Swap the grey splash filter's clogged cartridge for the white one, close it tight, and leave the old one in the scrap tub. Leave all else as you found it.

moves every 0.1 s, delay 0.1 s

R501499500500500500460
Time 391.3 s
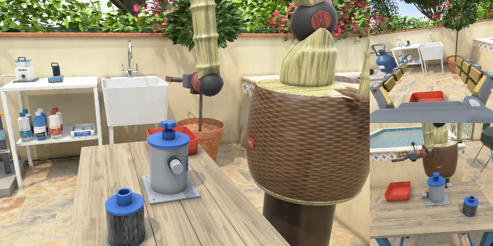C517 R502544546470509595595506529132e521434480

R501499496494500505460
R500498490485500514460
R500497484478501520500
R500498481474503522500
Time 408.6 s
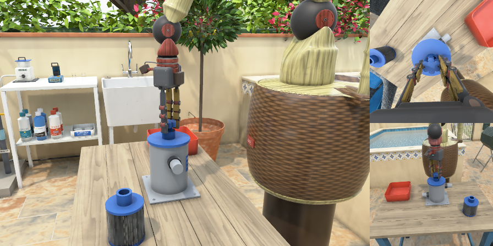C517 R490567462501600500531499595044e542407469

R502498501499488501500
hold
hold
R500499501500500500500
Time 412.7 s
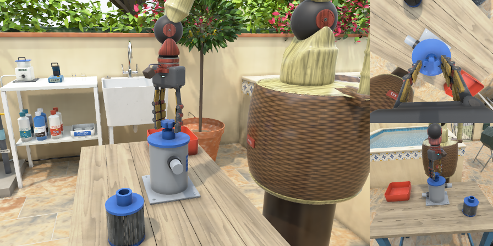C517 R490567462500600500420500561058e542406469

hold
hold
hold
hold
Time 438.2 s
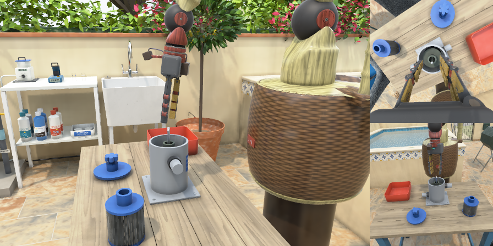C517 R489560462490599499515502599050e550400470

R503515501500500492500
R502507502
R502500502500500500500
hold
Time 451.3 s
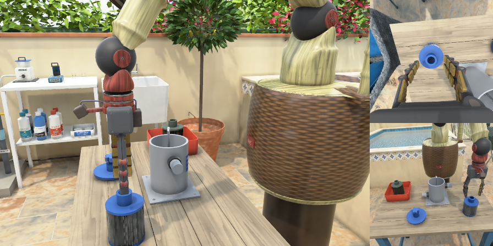C517 R466581401500600500476500597073e524429434

R501520501
R501524501
R499518500
R501510501
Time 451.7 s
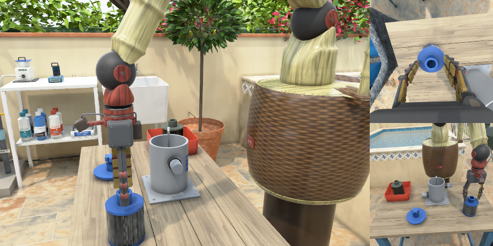C517 R466589400500600500476500597073e521434432

R502501502
hold
R501497501500500500460
R501499501500500500460
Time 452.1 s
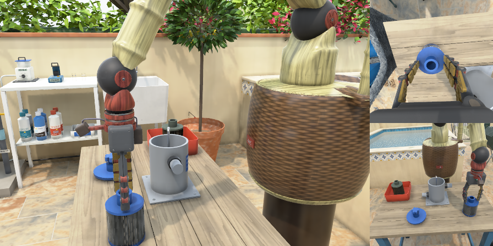C517 R466591400500600500476500597072e520436432

R500499501500500500460
hold
hold
R502498501500500500460
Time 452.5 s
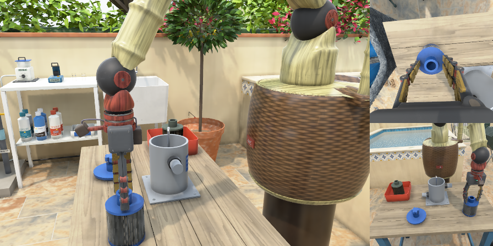C517 R466591400500600500476500597063e520436432

hold
R501498501
hold
hold
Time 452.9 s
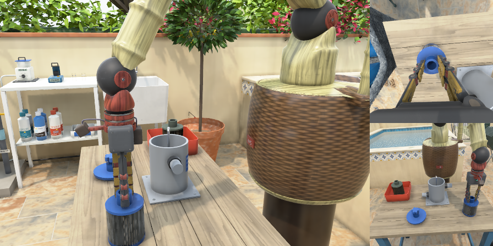C517 R466591400500600500476500597037e520436432

hold
hold
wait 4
R502498502
hold
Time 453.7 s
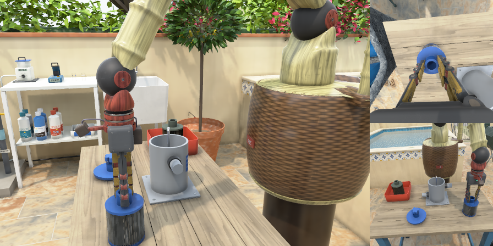C517 R466591400500600500476500597036e520436432

hold
hold
R502482502
R503465505
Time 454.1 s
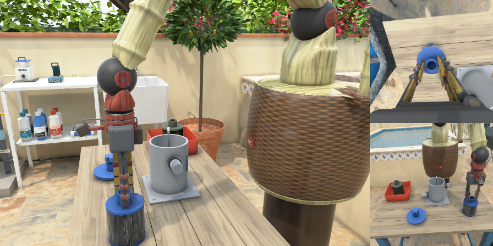C517 R467591401500600500476500597036e520436432

R504453510499501501500
R507451518500502500500
R508451523500503499500
R509453527500504499500
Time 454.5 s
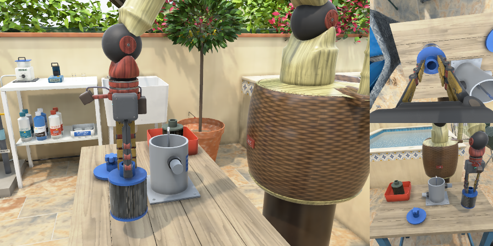C517 R469572406499600500478500598036e527423437

R511457529500504499500
R512458532501504499500
R512459533501505500500
R513460535501506500500
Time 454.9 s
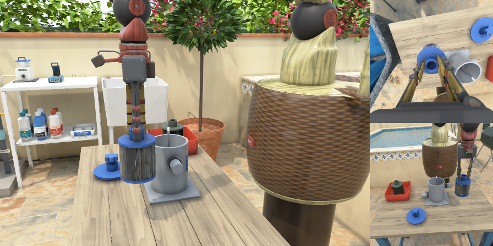C517 R473554418500600499484501599036e538409448

R514462537501506499500
R514464539500506499500
R514466540500507499500
R515468541501508499500
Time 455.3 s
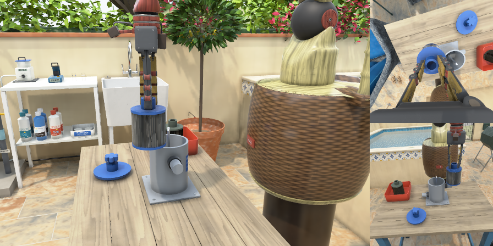C517 R479539433500600499493501600036e550398458

R515471543501508500500
R516476544501509500500
R517486546501510499500
R516498544501510499500
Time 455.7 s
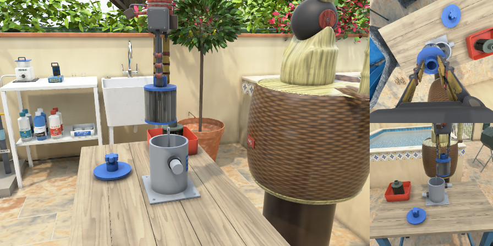C517 R486528451499600499506501600036e563390468

R511512531501507500500
R505519517501504500500
R502515506
hold
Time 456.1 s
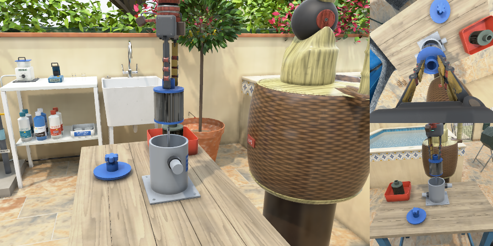C517 R490534462500600500515500599036e564390472

hold
R503497502
hold
hold
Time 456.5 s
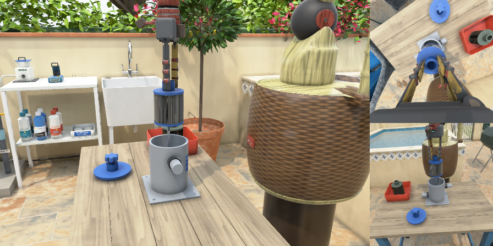C517 R490534462500600500515500599036e564390472

hold
R500499501
hold
hold
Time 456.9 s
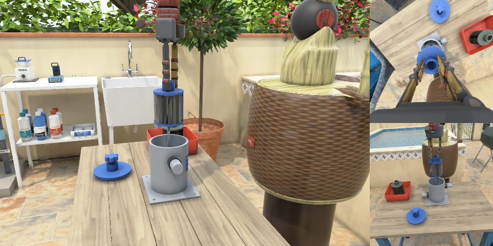C517 R490535462500600500515500599036e563390472

hold
R501513501
R500529501
R500541501
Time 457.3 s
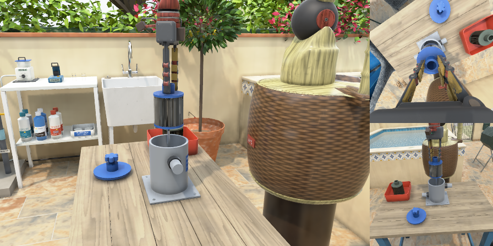C517 R490539462500600500515500599036e562391472

R500545501
R502548501
R502547501
R502546501
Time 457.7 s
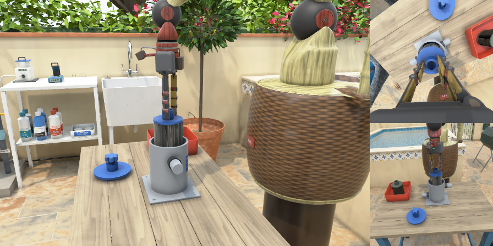C517 R490559462501600500515500599036e548400470

R502543501
R502535501
R502526501
R502519501
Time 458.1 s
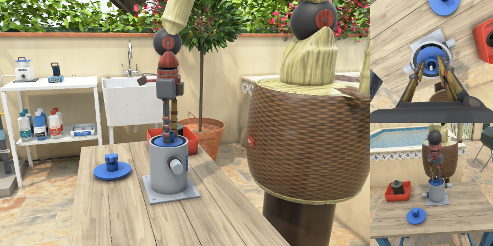C517 R490577462500600500515500599036e535411468

R501515501
R501511501
R501507501
R501503501
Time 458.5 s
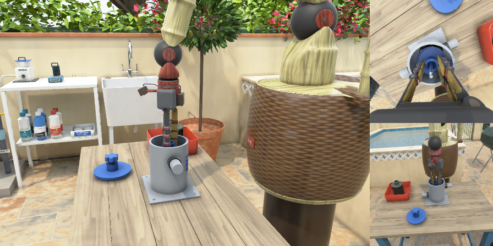C517 R490583462500600500515500599036e530417468

hold
hold
R501502501500500500514
hold
hold
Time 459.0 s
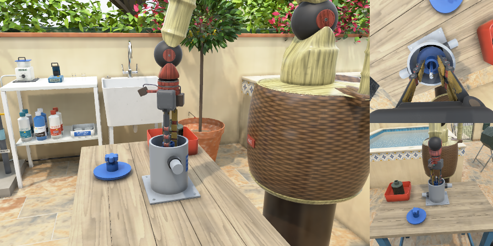C517 R490583462500600500515500599036e529417467

hold
hold
hold
hold
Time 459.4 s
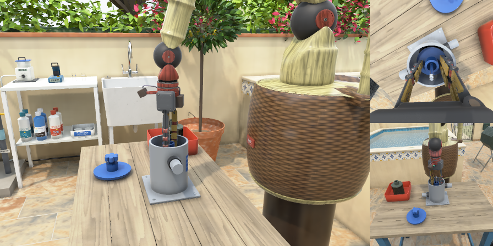C517 R490584462500600500515500599050e529418467

hold
hold
hold
hold
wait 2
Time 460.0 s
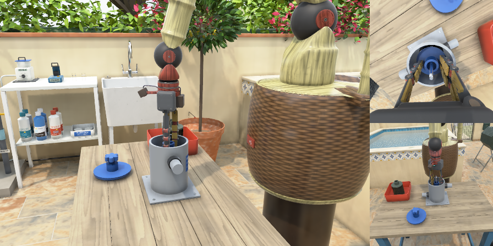C517 R490584462500600500515500599050e529418467

R501498500
hold
hold
hold
R501482501
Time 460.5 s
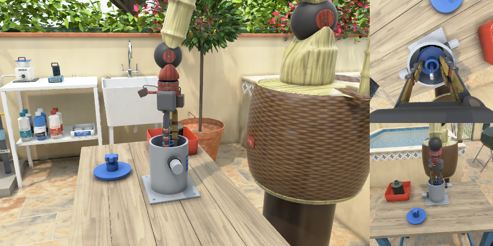C517 R490584462500600500515500599050e529418467

R501465502
R501456502499500503500
R502459502499500505500
R496467502498500511500
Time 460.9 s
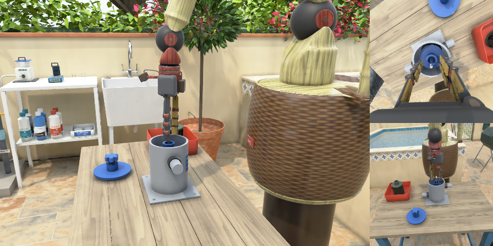C517 R490571462497600499515501599050e538409469

R491477504498501515522
R485485507498502517500
R480489508498503518500
R477495510498503518500
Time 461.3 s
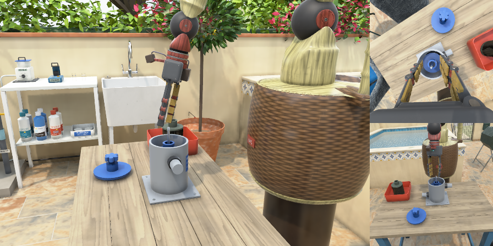C517 R485562464475597497516507598051e550402471

R474499512498503518500
R471503515499504518500
R468506517499504518500
R463512519499504516500
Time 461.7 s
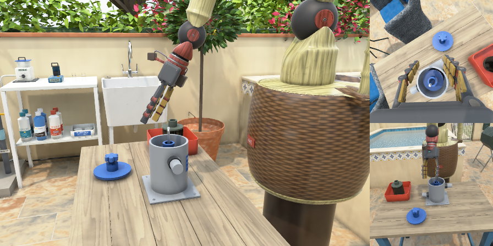C517 R473562469450587497519513597072e550405473

R458518520500505512500
R457523520500505505500
R459526519500504497500
R465527518500504490500
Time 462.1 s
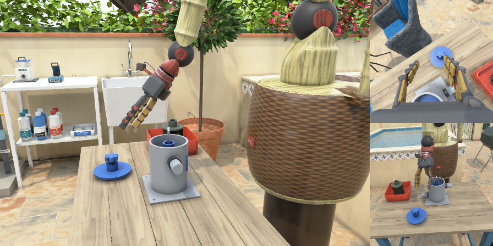C517 R455571477440580500523517596072e537417476

R470526516500503485500
R477524512500502483500
R482522510500502482500
R486520509500501482500
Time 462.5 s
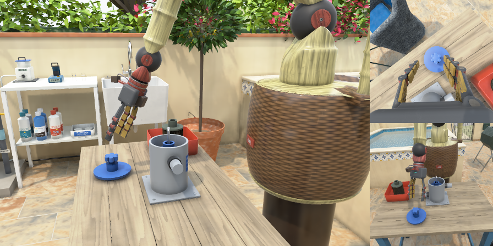C517 R443583483460592502530511595072e523426479

R488519509499501482500
R492519506499501483500
R495518504500500483500
R498515502500500486500
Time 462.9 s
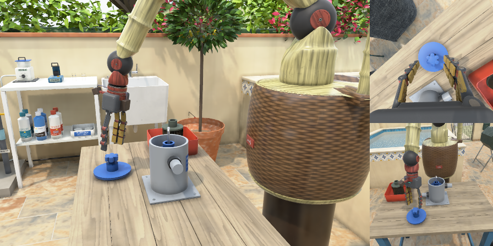C517 R438592486486599501533504594072e511437482

R500510501499500489500
R502504500500500494500
hold
hold
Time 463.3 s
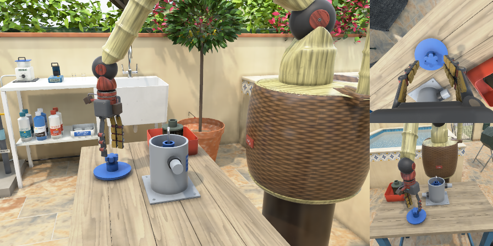C517 R437596486500600500533500594072e504445482

hold
hold
hold
R500499500
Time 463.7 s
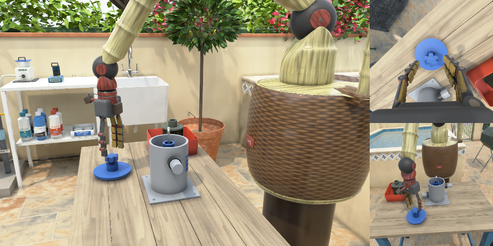C517 R437596486500600500533500594072e504445482

R500499499
R501499499
hold
hold
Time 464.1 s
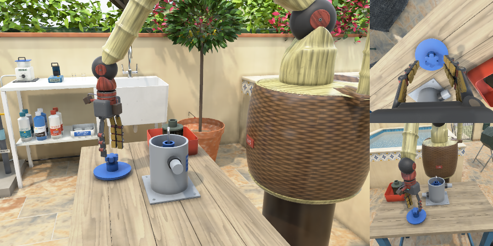C517 R437597486500600500533500594072e504445482

R501510501
R502521501
R503525501
R501519500
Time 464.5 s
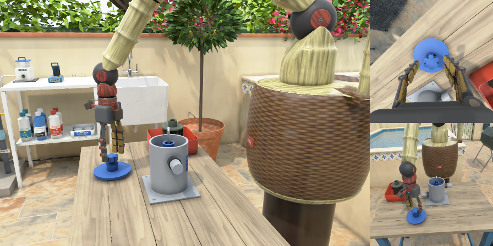C517 R437603486500600500533500594072e503449482

R501510500
hold
hold
R501497500500500500462
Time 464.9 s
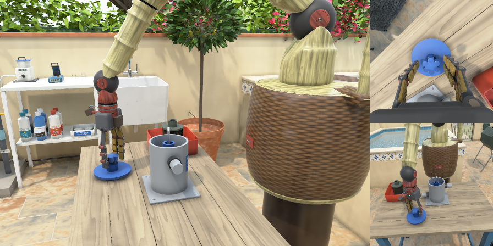C517 R437607486500600500533500594072e501453482

hold
hold
hold
hold
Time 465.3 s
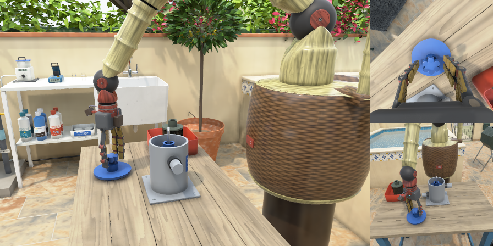C517 R437607486500600500533500594072e501453482

hold
hold
hold
hold
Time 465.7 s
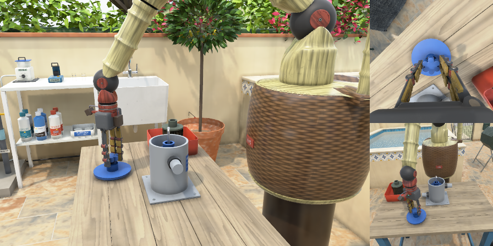C517 R437607486500600500533500594045e501453482

hold
hold
hold
hold
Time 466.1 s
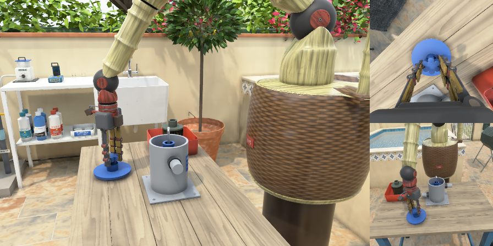C517 R437607486500600500533500594044e501453482

hold
hold
hold
R502498500
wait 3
R502482500
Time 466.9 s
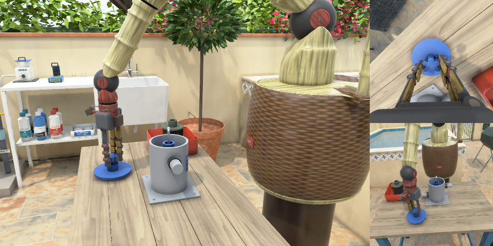C517 R437607486500600500533500594044e501453482

R502465500
R501451499
R504447498
R507445497500499500500
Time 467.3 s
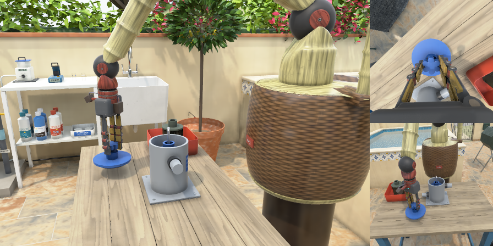C517 R438593486500600500533500594044e505444482

R510446496
R515449494500498499500
R519451491
R525454489499498499500
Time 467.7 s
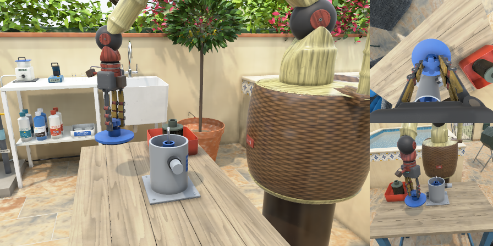C517 R443571484499600500531500595044e515427481

R530456487499497499500
R535461485500496499500
R538465484500496499500
R540470482500496499500
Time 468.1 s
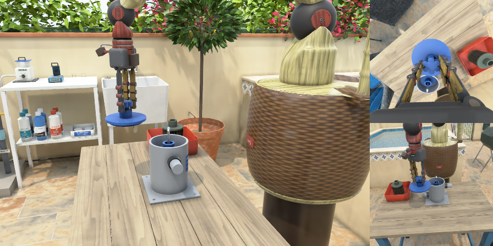C517 R456554478499600500527500596044e529412478

R542474481500496499500
R545480480500495499500
R547485480499494499500
R547495480499494499500
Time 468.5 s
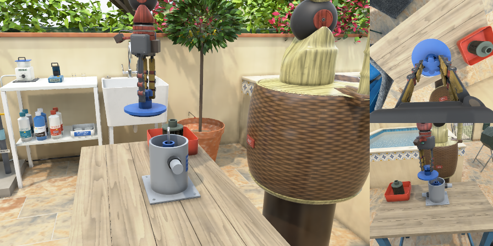C517 R474544469499600500521500598044e546400474

R544506481500494499500
R532516487500495499500
R518519493499497499500
R507512498
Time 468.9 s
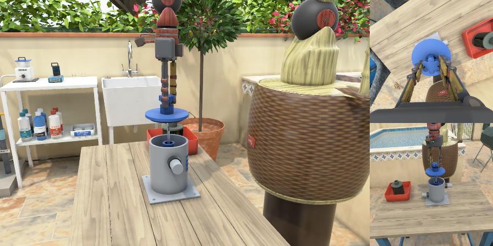C517 R490548462499600500513500599044e555397471

R502503501
hold
hold
hold
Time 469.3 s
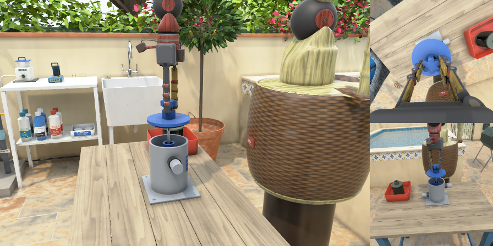C517 R490551462500600500513500599044e554398471

hold
R500499501
hold
hold
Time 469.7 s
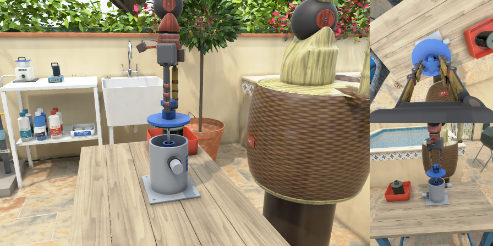C517 R490551462500600500513500599044e554398471

hold
hold
R501508502
R500518502
R500522501
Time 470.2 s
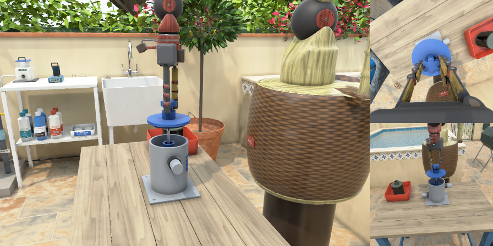C517 R490552462500600500513500599044e553399471

R500520501
R502519501
R501516501
R502512501
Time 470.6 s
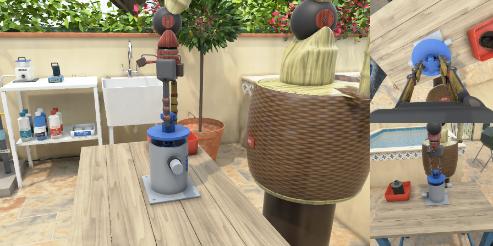C517 R490562462500600500513500599044e545404470

R502509501
R501504501
hold
hold
